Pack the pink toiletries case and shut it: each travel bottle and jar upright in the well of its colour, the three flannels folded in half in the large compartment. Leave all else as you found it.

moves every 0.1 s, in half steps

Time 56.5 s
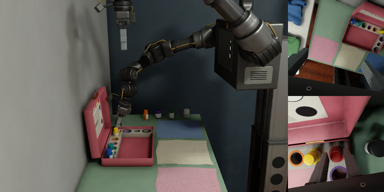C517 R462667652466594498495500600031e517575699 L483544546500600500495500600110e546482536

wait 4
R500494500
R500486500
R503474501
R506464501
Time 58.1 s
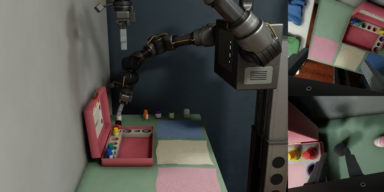C517 R463656674466594497491500600034e523567719 L483544546500600500495500600110e546482536

R495502588500496500500e528488551
R493500587500496500500
R492502585500496500500
R495508581500496500500
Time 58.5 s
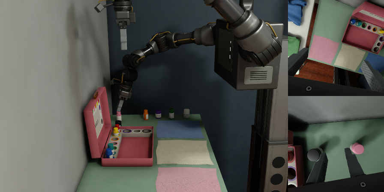C517 R461657692466594496488500599037e529565729 L483544546500600500495500600110e546482536

R496514565
R498522547500498500503
R499530527
R498534511
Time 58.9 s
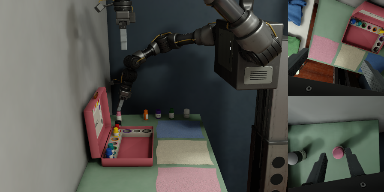C517 R461661703466594495487500599040e532567733 L483544546500600500495500600110e546482536

R499530503
R500524500
R502516499
R500508500
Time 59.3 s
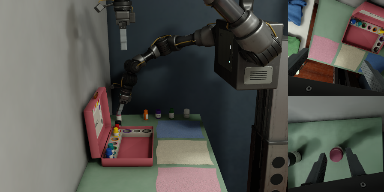C517 R461667704467594495487500599040e532571732 L483544546500600500495500600110e546482536

R500502500
hold
hold
hold
R500500500500500500497
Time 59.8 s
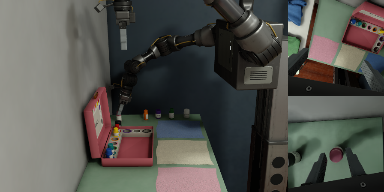C517 R461667704466594495487500599040e532571731 L483544546500600500495500600110e546482536

hold
hold
R502500499500500500497
hold
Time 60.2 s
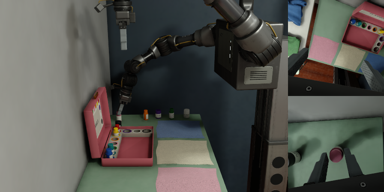C517 R461667703466594495487500599034e532571731 L483544546500600500495500600110e546482536

R500500500500500500497
hold
R500500500500500500497
hold
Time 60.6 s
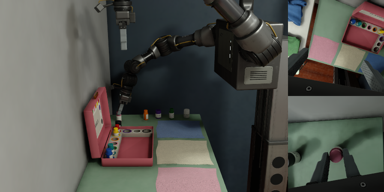C517 R461667704466594495487500599028e532571731 L483544546500600500495500600110e546482536

R500498500500500500497
hold
R500498500500500500497
hold
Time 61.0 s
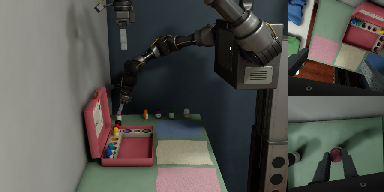C517 R461667704467594495487500599023e532571731 L483544546500600500495500600110e546482536

R500500500500500500497
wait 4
R502492499
R502482499e499484506
R500466500e498472508
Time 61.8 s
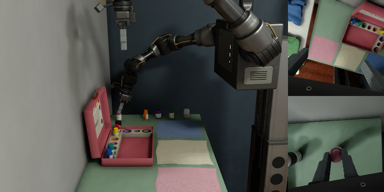C517 R461665703466594495487500599023e532570732 L483544546500600500495500600110e546482536

R500452500
R500438500
R501434497
R500440486
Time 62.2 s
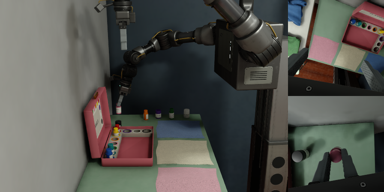C517 R461652703466594495487500599023e532563735 L483544546500600500495500600110e546482536

R501450470500498500500
R501466448
R502482431
R503492416e471496461
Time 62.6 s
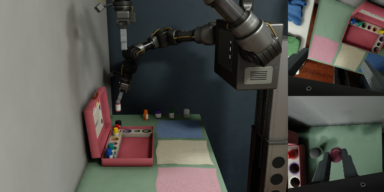C517 R461646691466594495486500599023e530559732 L483544546500600500495500600110e546482536

R504498413500498500500e470500455
R504500410e469504451
R504500410e467504445
R505500412500498500500e468502442
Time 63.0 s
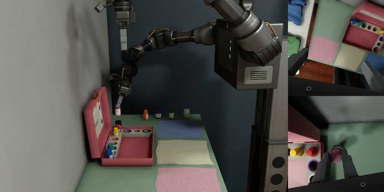C517 R462646672466594495485500599023e523560722 L483544546500600500495500600110e546482536

R505498412
R504498410500498500500
R506498409
R504500410500498500500
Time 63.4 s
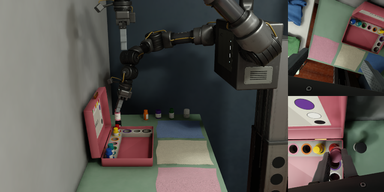C517 R463646653466594495484500599023e517561708 L483544546500600500495500600110e546482536

R504500410e477500426
R504500410500498500500
R504498410
R505498412
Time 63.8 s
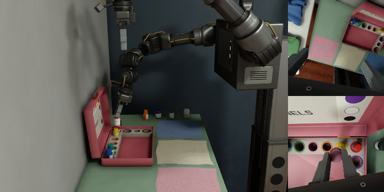C517 R464646634466594494483500598023e513562692 L483544546500600500495500600110e546482536

R504498410500498500500
R502502417
R498508429
R488516447e500506440
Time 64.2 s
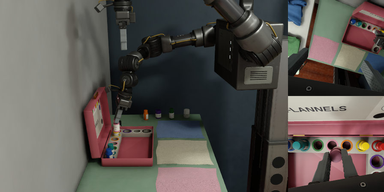C517 R464647618467594494482500598023e512563676 L483544546500600500495500600110e546482536

R483524464
R479530480
R484532491498498501500
R492532498
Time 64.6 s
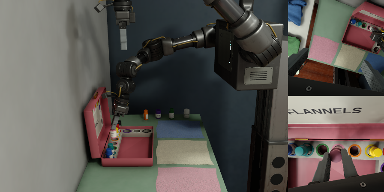C517 R460653614467594493481500598023e513567668 L483544546500600500495500600110e546482536

R497530499
R500526500
R500524500
R500516500
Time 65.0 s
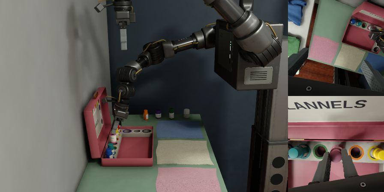C517 R460659613466594493481500598023e514571666 L483544546500600500495500600110e546482536

R500510500
hold
hold
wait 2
R503500501
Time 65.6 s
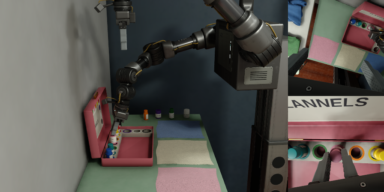C517 R460660614466594493481500598023e514572666 L483544546500600500495500600110e546482536

R503502501
hold
R500504500
R500508500
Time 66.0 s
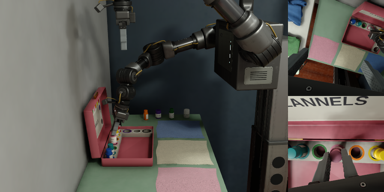C517 R460660614466594493481500598023e514572666 L483544546500600500495500600110e546482536

R500510500
R500510500
R500514500
R500518500
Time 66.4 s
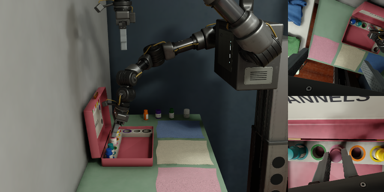C517 R460663614466594493481500598023e515574666 L483544546500600500495500600110e546482536

R501518502
R503512501
R502506499
hold
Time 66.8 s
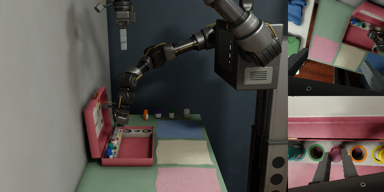C517 R460666614466594493481500598023e515576665 L483544546500600500495500600110e546482536

hold
R500500500500500500511
hold
hold
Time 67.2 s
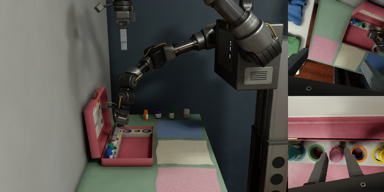C517 R460666614466594493481500598034e515576665 L483544546500600500495500600110e546482536

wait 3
R500492500
R500486500
R504474499
R511466502e491474511
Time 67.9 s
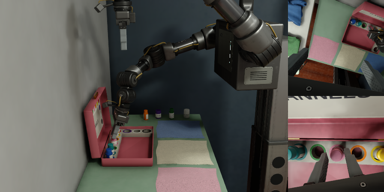C517 R461663613466594493481500598034e515574666 L483544546500600500495500600110e546482536

R520460511
R528462520500502500500
R534474540
R537484557502504499500
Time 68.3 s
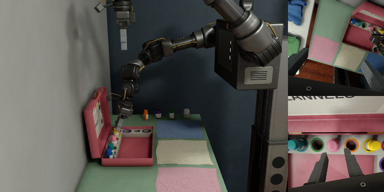C517 R466656618466594494482500598034e513569675 L483544545500600500495500600110e546482536

R535494573
R533500581499504498500e507494585
R534504586499506498500
R534502586500506500503
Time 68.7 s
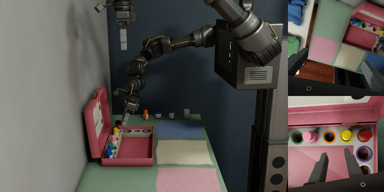C517 R473655635466594495485500599034e514568693 L483544546500600500495500600110e546482536

R534502586500506500500
R532502587
R532502587502504499500e526492577
R532502587502506499500
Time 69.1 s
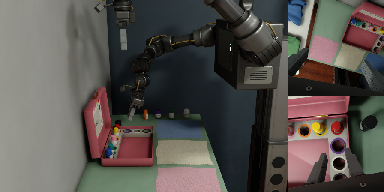C517 R480656653466594496489500599037e519568711 L483544546500600500495500600110e546482536

R533502584500506500500
R534504586500504500500
R533502584500504500500
R532502587499506498500e548492571
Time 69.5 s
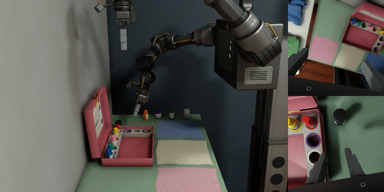C517 R487656671465594497492500600037e528567727 L483544546500600500495500600110e546482536

R531502585499506498500e550486570
R532502587500504500500
R533500584500504500500
R534502586500506500500
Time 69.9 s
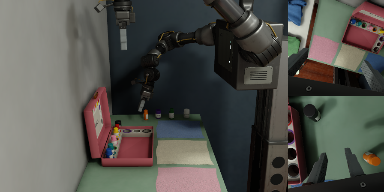C517 R494656689466594498496500600037e540565742 L483544546500600500495500600110e546482536

R532504582
R530506576500504500500
R523514562502504499500
R517524546
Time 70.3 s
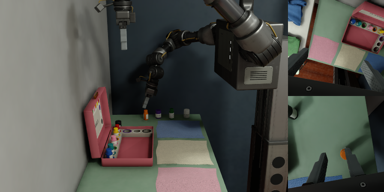C517 R500658706466594500500500600037e553565753 L483544546500600500495500600110e546482536

R510534525500502500500
R505538511
R502534503e497512495
R501526502
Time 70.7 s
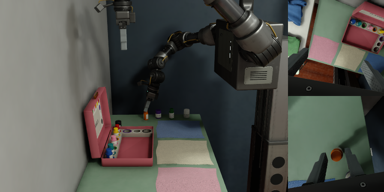C517 R501666709466594500500500600037e555568754 L483544546500600500495500600110e546482536

R500516500
R502510499
hold
hold
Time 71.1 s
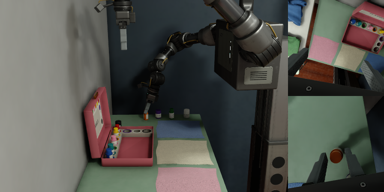C517 R501668709466594500500500600037e554569754 L483544546500600500495500600110e546482536

hold
R500500500500500500497
hold
hold
R500500500500500500497
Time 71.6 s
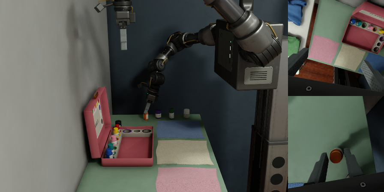C517 R501668709466594500500500600031e554569754 L483544546500600500495500600110e546482536

hold
R500498500500500500497
hold
R500500500500500500497
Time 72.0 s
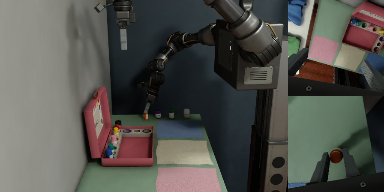C517 R501668709466594500500500600025e554569754 L483544546500600500495500600110e546482536

hold
R502500499500500500497
hold
R500500500500500500497
hold
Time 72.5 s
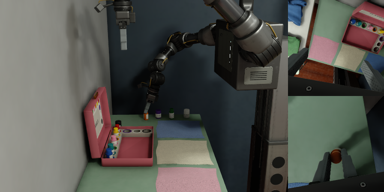C517 R501668709466594500500500600021e554569754 L483544546500600500495500600110e546482536

R500500500500500500497
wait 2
R500492500
R500482500
R500466500
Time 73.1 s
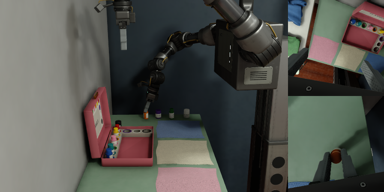C517 R501666709466594500500500600021e555568754 L483544546500600500495500600110e546482536

R500452500
R501438497
R499434496
R494440487
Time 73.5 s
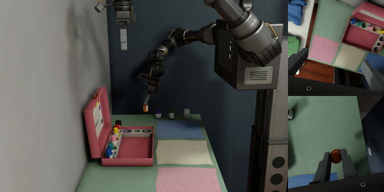C517 R501653709466594500501500600021e556562756 L483544546500600500495500600110e546482536

R488452475e475474488
R477468452500498500500
R472482437
R466492424500496500500
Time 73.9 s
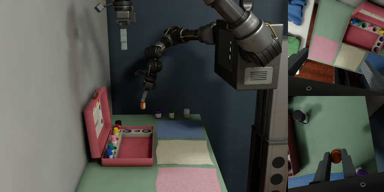C517 R496647698466594499499500600021e548559751 L483544546500600500495500600110e546482536

R464496418
R464500418502496499500
R463500417e432500428
R463498417500498500500e438498426
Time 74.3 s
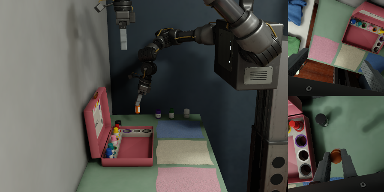C517 R488647680466594499497500600021e534560737 L483544546500600500495500600110e546482536

R464498418500498500500e446504428
R467500419500496500500e452504429
R466500417e455504427
R464498418498496501500e460502423
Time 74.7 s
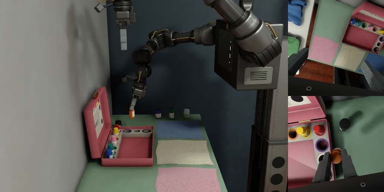C517 R481647663466594498495500600021e523561721 L483544546500600500495500600110e546482536

R464498418
R464498418500496500500
R464498415
R464498418501498502500
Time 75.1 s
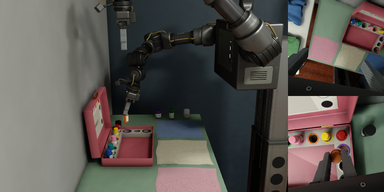C517 R473646645466594497492500600021e516562704 L483544546500600500495500600110e546482536

R465500420501498502500
R464504425500496500500e484500419
R465508434e488498426
R466514450e495508443
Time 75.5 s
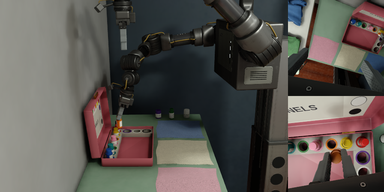C517 R465648630467594497490500600021e512562686 L483544546500600500495500600110e546482536

R469522465e500518457
R476530482e503520472
R482534491e504518481
R489532498
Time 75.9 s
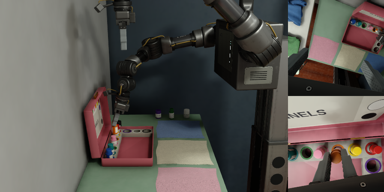C517 R460654626467594497490500600021e512566678 L483544546500600500495500600110e546482536

R497530499
R500528500
R500524500498498501500
R501516502
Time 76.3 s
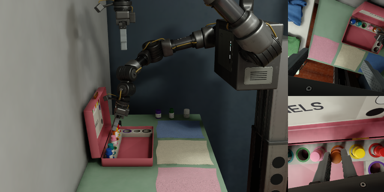C517 R460660626466594496490500599021e513570677 L483544546500600500495500600110e546482536

R501508502
R500504500
hold
hold
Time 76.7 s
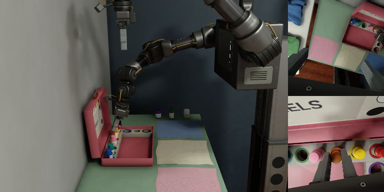C517 R460661626466594496490500599021e513571677 L483544546500600500495500600110e546482536

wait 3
R500500500
R500502500
R502504499
R502508499
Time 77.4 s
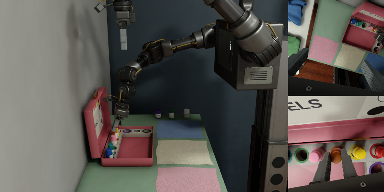C517 R460661626466594496490500599021e513571677 L483544546500600500495500600110e546482536

R500510500
R501512502
R501516502
R500518500
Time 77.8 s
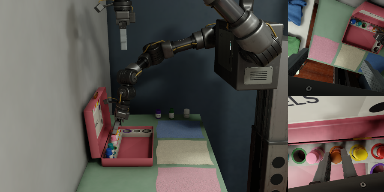C517 R460665626466594496490500599021e514573676 L483544546500600500495500600110e546482536

R500516500
R500510500
R500506500
hold
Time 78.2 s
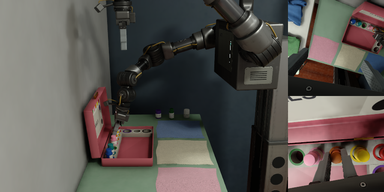C517 R460667626466594496490500599021e514575675 L483544546500600500495500600110e546482536

hold
hold
R500500500500500500512
hold
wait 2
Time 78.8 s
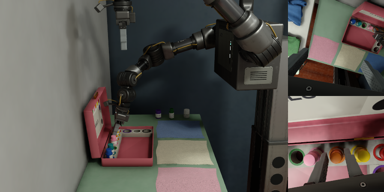C517 R460667626466594496490500599033e514575675 L483544546500600500495500600110e546482536

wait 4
R501494502
R501486502
R503474501
R507464500
